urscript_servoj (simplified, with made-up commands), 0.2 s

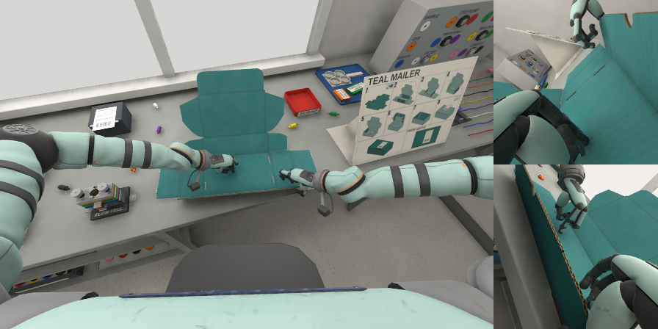R joints 55 69 -95 122 4 -26 86, 360 -151 28, 8 19 -98, 69 70 20, 32, tips 12 9 91, 13 70 92, 5 37 63. L joints 67 46 -100 95 45 -1 25, 431 40 12, 10 -27 -96, -32 90 -29, 0, tips 17 -37 68, 14 -42 105, 5 -37 63. Torso joints 321. Base. Head -1 55. Camera 88 -3 597, 53 -1 -85, -3 -100 0
right: servoj([0.9599, 1.1991, -1.6582, 2.1292, 0.0620, -0.4612, 1.5024])
right: rq_move(155)
right: set_thumb([0.012, 0.009, 0.091])
right: set_index([0.013, 0.070, 0.092])
right: set_middle([0.005, 0.037, 0.063])
left: servoj([1.1754, 0.8051, -1.7471, 1.6611, 0.7897, -0.0178, 0.4439])
left: rq_move(255)
left: set_thumb([0.017, -0.037, 0.068])
left: set_index([0.014, -0.042, 0.105])
left: set_middle([0.005, -0.037, 0.063])
set_torso([0.321])
set_base([0.000, 0.000, 0.0000])
set_head([-0.0255, 0.9557])

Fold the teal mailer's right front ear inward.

right: servoj([1.0488, 1.1878, -1.7015, 2.0903, 0.1093, -0.3890, 1.4571])
right: rq_move(154)
right: set_middle([0.005, 0.036, 0.062])
left: servoj([1.1710, 0.7875, -1.7601, 1.6337, 0.7886, -0.0159, 0.4421])
left: set_thumb([0.017, -0.038, 0.068])
left: set_index([0.013, -0.045, 0.105])
left: set_middle([0.005, -0.037, 0.062])
set_base([0.000, 0.000, 0.0003])
